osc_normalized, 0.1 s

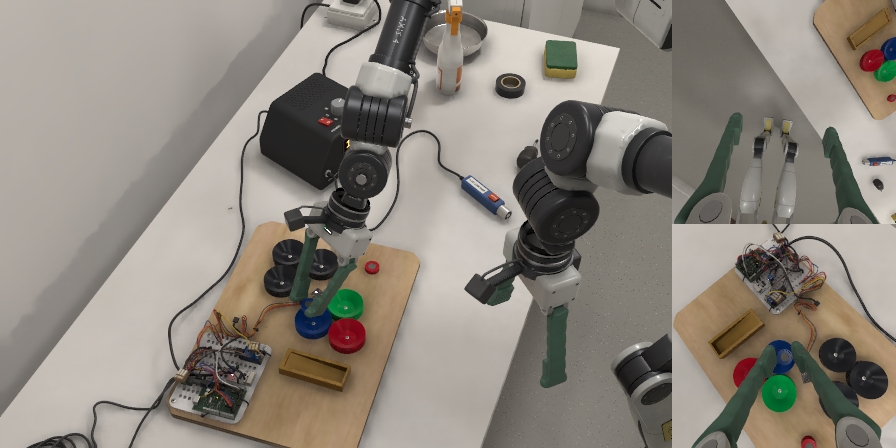R 711 -286 64, 46 14 -87, 30 -95 1, 24. L 512 10 240, 0 0 -100, 0 -100 0, 124. Camera 962 550 1169, -23 -64 -73, -93 37 -3

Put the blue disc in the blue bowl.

[-0.002, 0.024, -0.044, 0.005, -0.002, 0.015, 0.68, 0.000, 0.001, 0.000, 0.000, 0.000, 0.000, -1.00]
